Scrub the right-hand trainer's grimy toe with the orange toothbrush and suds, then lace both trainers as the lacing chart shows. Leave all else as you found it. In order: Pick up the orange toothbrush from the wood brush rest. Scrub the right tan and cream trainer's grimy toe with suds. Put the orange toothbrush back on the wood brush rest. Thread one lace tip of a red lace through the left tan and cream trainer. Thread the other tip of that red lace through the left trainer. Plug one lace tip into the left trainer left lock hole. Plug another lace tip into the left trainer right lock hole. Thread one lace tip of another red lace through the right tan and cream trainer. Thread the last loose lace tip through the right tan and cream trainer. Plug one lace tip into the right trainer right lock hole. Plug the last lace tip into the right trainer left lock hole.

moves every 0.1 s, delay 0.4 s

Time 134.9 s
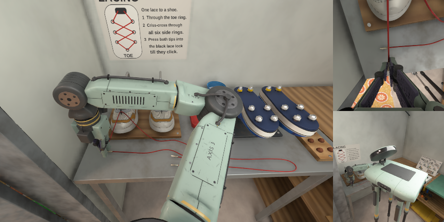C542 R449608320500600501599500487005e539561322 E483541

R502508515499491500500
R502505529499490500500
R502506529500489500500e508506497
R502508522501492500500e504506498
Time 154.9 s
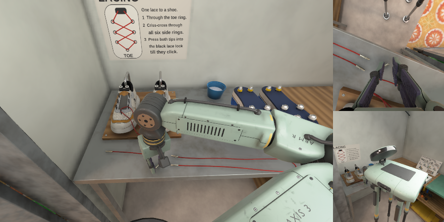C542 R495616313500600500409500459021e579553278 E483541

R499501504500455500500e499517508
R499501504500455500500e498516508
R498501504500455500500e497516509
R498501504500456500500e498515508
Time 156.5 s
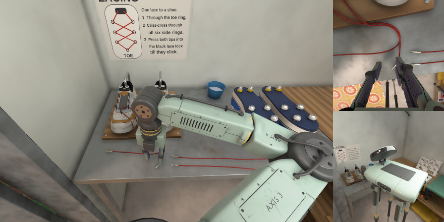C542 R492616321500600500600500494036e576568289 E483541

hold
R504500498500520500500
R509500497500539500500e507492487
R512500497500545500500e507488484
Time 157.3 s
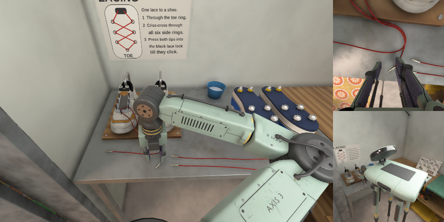C542 R494617322500600500600500505036e577567287 E483541

hold
R500500500500501500500
hold
R499501500500500500482
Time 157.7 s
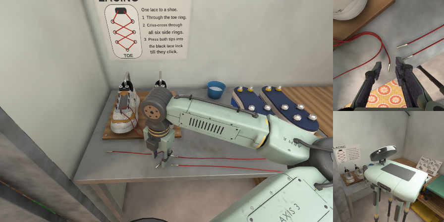C542 R498617321500600500585500447036e580561280 E483541

R500505501500501500500
R500510502
R500512502500501500500
R500510501500501500474
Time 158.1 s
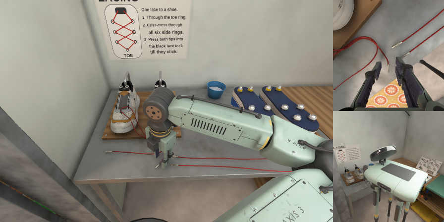C542 R500617320500600500575500434036e580561279 E483541

R500505500
hold
hold
hold
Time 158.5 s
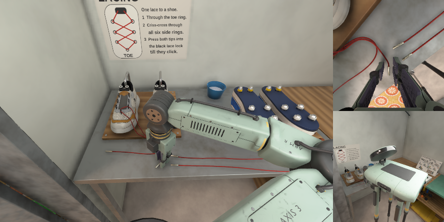C542 R499620321500600500574500433018e580563280 E483541

hold
hold
hold
R498483503
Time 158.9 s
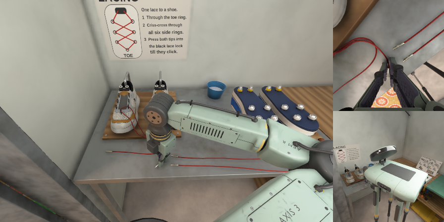C542 R499621321500600500574500433005e580563280 E483541

R494466509500502500500e492479508
R482460520500508499500e482470523
R470465531500514500500e470470537
R462468538500517500500e464472542
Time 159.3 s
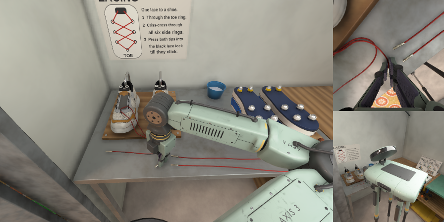C542 R499621321500600500574500433005e580563280 E483541

R461470539500517500500e461473539
R461470540501518500500e458474535
R462471542503519499500e458478531
R467475545508522497500e458489531
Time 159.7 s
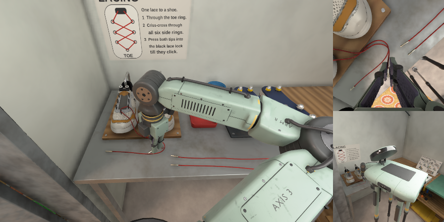C542 R492606329500600500566500425005e573553289 E483541

R473479549512524494500
R478482553517526492500e456489524
R480486552521526490500e455489520
R477497541522521490500
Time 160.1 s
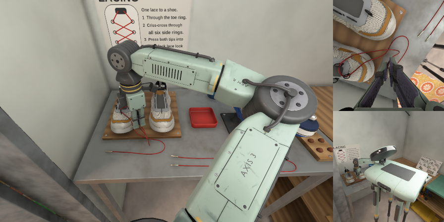C542 R476594346501600500544499410005e555542305 E483541

R476507526519513491500e463498515
R484512515512506494500e479511514
R495514509506502497500e492513509
R500510504e499508504
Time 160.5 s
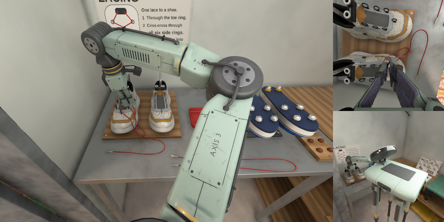C542 R466586365513598515514513402005e536538316 E483541

hold
R500500500
hold
hold
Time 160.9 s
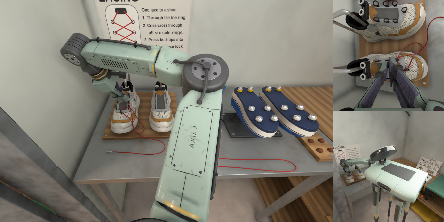C542 R459590375528590533499534406005e525540321 E483541

hold
R497501500
R494502501
R493502501
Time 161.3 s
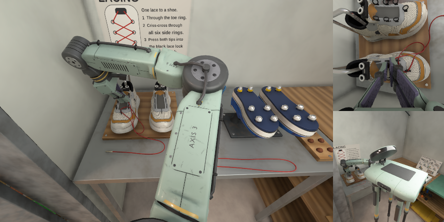C542 R458591376528590534500535406005e525541322 E483541

R494501501500500500510
R496501500500500500504
R498499499501501501540
R496493497504507504538
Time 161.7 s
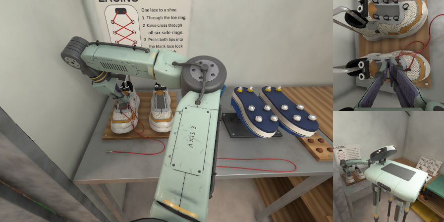C542 R457591376528590533500535406005e524541322 E483541

R494487494507516509500
R493490495510526515500e505496496
R495497497513534521500e510499496
R495501499514538524500e513503497
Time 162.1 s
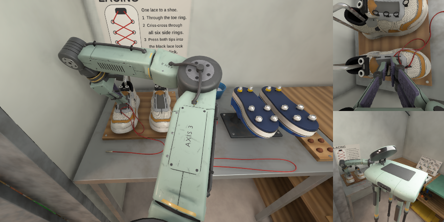C542 R455592376528590534499535406010e523541323 E483541

R495501499513539525500e513505498
R495501498511539526500e512507499
R495501498511539527500e513509499
R495501498510538527500e512509499
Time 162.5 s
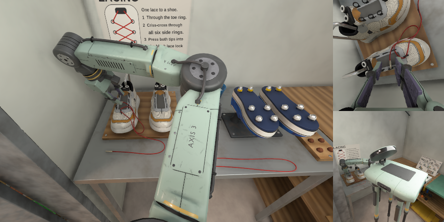C542 R453588374522590538460544420037e525540321 E483541

R496501499508535525500e511508499
R497501499504522516500
hold
R500500500500501501500
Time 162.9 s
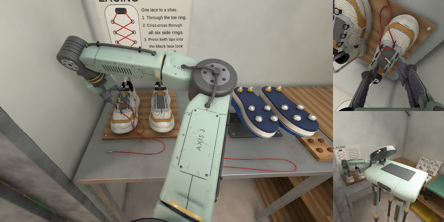C542 R451588373511589545410528466048e530543321 E483541

hold
R500501500
R502507501
R503514502
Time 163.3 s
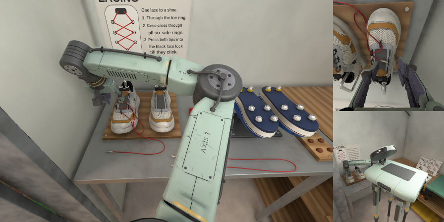C542 R449589373506587548400506500048e533545321 E483541

R503514504
R501511504
R498506503500501499500
R494502501501501498500
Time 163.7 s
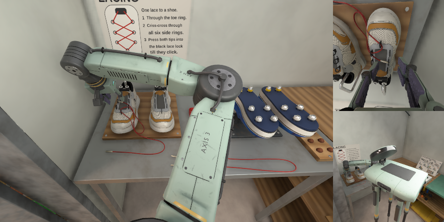C542 R450590373506587548400506500048e533546321 E483541

R492500501501501498500
R492500502500500500500
R492498501499497505500
R492496500500495508472e511505497
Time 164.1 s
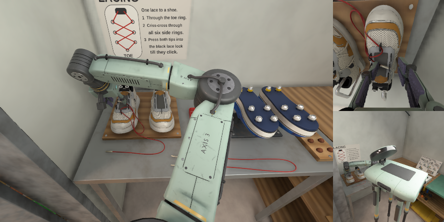C542 R450595375506587548400507501048e533549322 E483541

R497489495500497504500e507495495
R500483490499497497500
R500486493498486488500
R498494499496473481500
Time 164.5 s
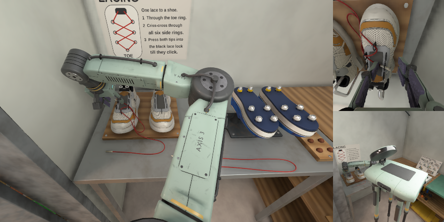C542 R447594375505587548400506500048e531549323 E483541

R497499502494466478500
R496500503493464478500e487493502
R496501503493463478500e487493502
R497500503493463479500e488496502
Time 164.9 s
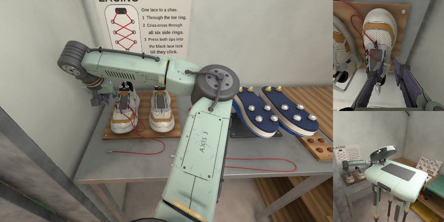C542 R446589372503588548401509489025e531546321 E483541

R497500503492463480500
R497500503492466482500
R498500501495478489500
R499500500
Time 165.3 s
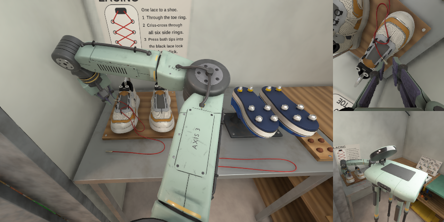C542 R445589373508590543422532446021e526543322 E483541

hold
hold
R500505509493503496494e484500504
R500510516487505493500e469504509
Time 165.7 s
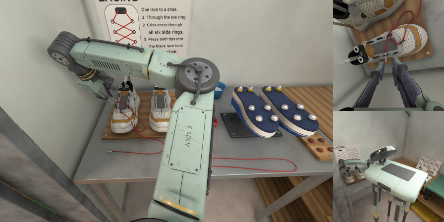C542 R443588374512592537469539413021e521543324 E483541

R499513513490504495500e476507508
R501512506496501498485e493505503
R502507501e501503501
hold
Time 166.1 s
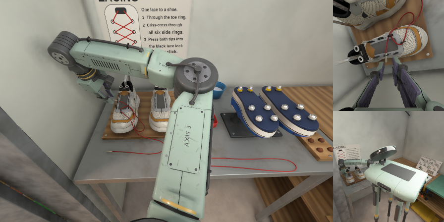C542 R443589376515593534472537411020e518543325 E483541

hold
hold
hold
hold
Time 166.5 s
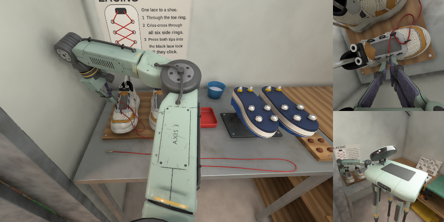C542 R443594379520595524470529409006e512545327 E483541

hold
R498500501
R496500502
R495499501
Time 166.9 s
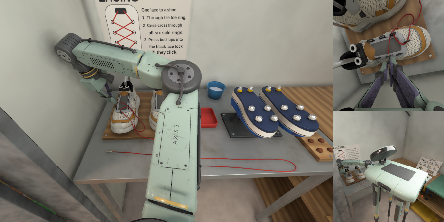C542 R444594379520595524470530409005e513546327 E483541

R495499500500497501500
R495498494496483503500
R497498488493468505500
R498498484493460507500e531510497
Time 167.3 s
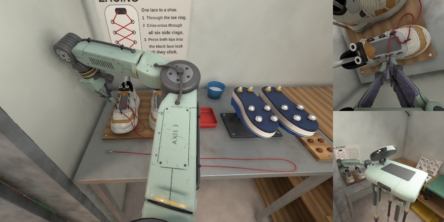C542 R443594379520595524470529409005e512546327 E483541

R498499483494458507500e531512496
R498499481496457506500e527516497
R500501478497458504500e524517497
R504506469497457499500e519514497
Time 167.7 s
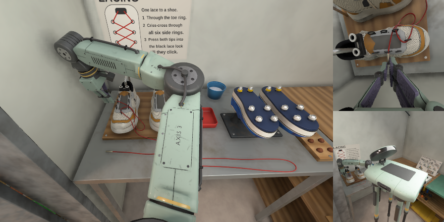C542 R441593377511597523493524403005e516548327 E483541

R507510460497457493500e513510498
R510512456496458490500e508508499
R511513454495458489500e505508500
R511515453495462491500e506507499
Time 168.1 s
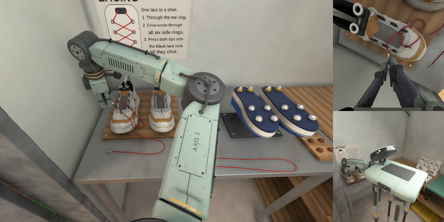C542 R440593369490598517549520415005e528553325 E483541

R510517450495467493500e511494494
R510516452496477496500e511492493
R509515456497486497500e510499495
R507516459498493499500e509506497
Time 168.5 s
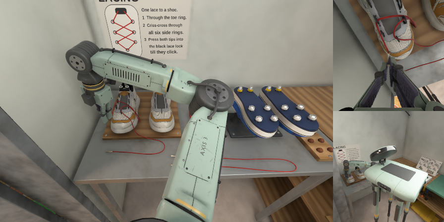C542 R444597351494600507591508460005e533557324 E483541

R506516460498497500500e508506497
R506516459499497500500e507503497
R506516460
R506516460499498500500
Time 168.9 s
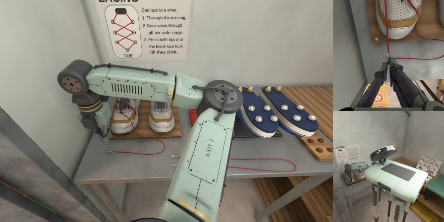C542 R448604330500600502600500496005e537557322 E483541

R506515465499497500500
R503513492499495500500
R500512519499493500500e503509500
R499513528499494499500
